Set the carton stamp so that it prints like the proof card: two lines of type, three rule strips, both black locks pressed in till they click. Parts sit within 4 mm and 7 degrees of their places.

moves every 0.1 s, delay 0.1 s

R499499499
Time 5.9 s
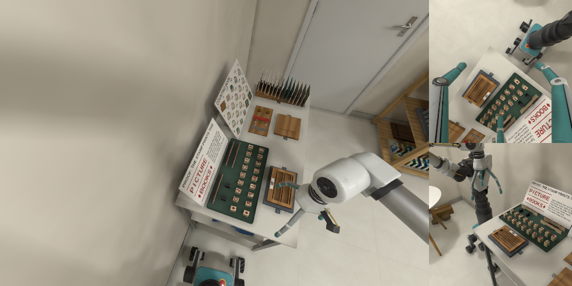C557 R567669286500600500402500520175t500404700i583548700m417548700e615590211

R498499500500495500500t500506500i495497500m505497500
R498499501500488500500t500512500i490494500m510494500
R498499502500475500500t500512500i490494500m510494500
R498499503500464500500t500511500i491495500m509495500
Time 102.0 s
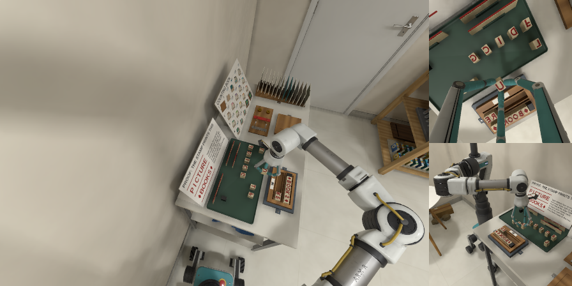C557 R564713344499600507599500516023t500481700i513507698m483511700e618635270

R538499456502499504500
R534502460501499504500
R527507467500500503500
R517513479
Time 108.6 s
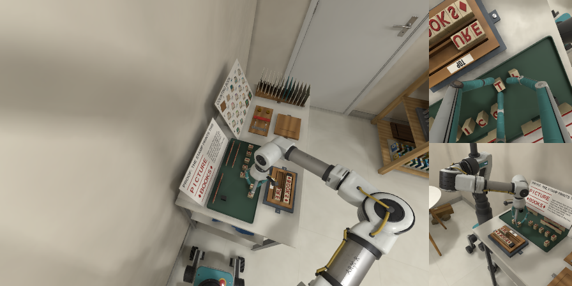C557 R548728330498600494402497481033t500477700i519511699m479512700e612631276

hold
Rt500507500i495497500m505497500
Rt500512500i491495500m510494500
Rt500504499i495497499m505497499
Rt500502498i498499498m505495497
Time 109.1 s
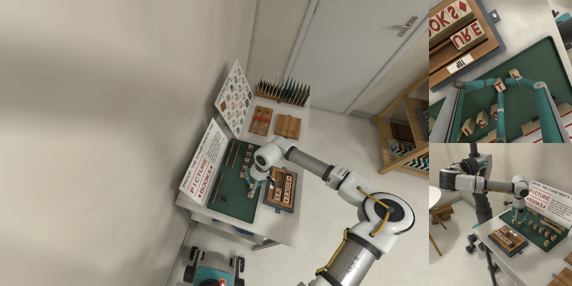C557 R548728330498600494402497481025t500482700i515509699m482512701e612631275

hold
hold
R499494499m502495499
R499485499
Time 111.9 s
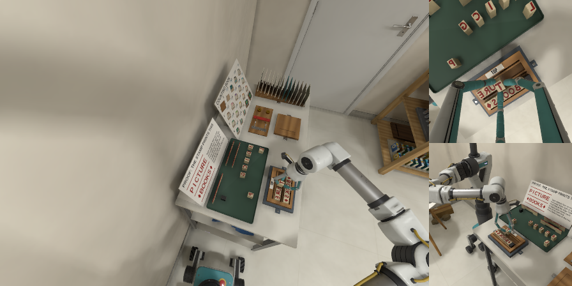C557 R581716331493599509599506515024t500480699i513507698m482510699e633642249

hold
hold
R498501497500499500500
R497503496500498500500
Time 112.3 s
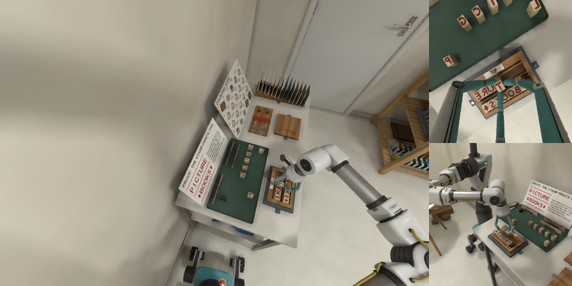C557 R581719331493599510598505517024t500480699i513507698m482510699e633643248

R497504496
R498504498
R499503499499500499500
R499502499499500498500
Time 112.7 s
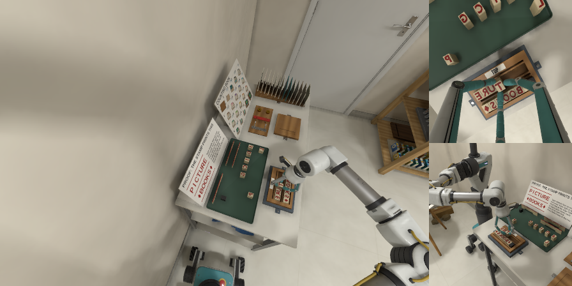C557 R581720330493599510598505519024t500480699i513507698m482510699e633644248

R497502499498500495500
R495503498498500493500
R494504498498500493500
R494504498498500494500
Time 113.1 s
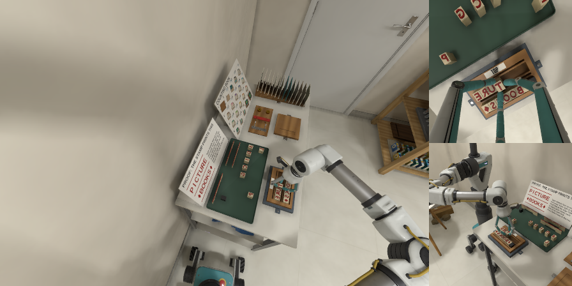C557 R581722330498600507598500519024t500480699i513507698m482510699e632643251

R496502498499500496500
hold
hold
hold
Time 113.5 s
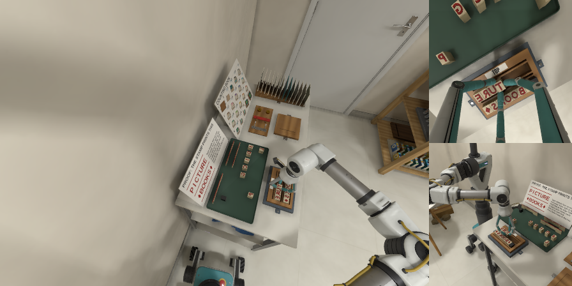C557 R580723330503600506598496519024t500481699i513507698m482511699e630642253

R499499499t500502499m502498499
R499500499t500501500m499500500
Rt500499500i501501500m499500500
R499500499t500498500i502501500m499500500
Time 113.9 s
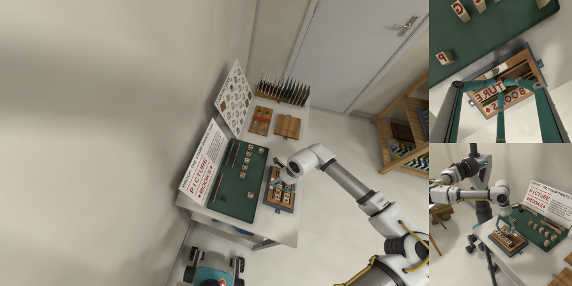C557 R580723330503600506598496519025t500480699i513507698m481512699e630642254

R499499499t500498500i502501500m498500500
R499496499
R498488499t500499500m498501500
R496481501m497501500
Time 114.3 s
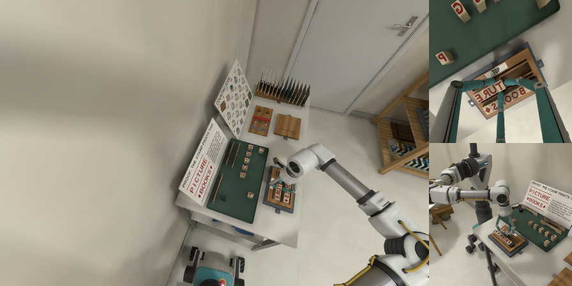C557 R580723330503600506598496519028t500478699i515509698m481512699e630642253

R487480508500499500500i502501500m499500500
R476485516500498500500i504502501m501499500e486491522
R463493526500496500500t500499500e477492536
R454498532500496500500i503502501e470494544
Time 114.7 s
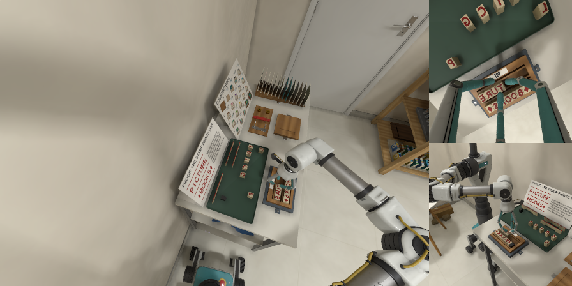C557 R575717333502600506598496520031t500478699i517510698m480512699e628640257

R450501535500495500500i502501501e466499547
R449502536500495500500e464501545
R448502535500495500500e462500542
R449503535500495501500
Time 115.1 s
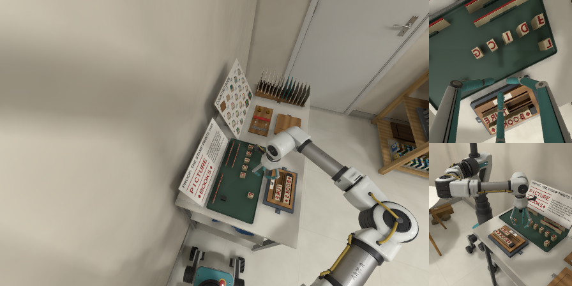C557 R559718345502600505596496526033t500477699i520511699m480511699e617638272

R452504532501496501500
R458505529501496500500
R471509519501497500500
R484512510
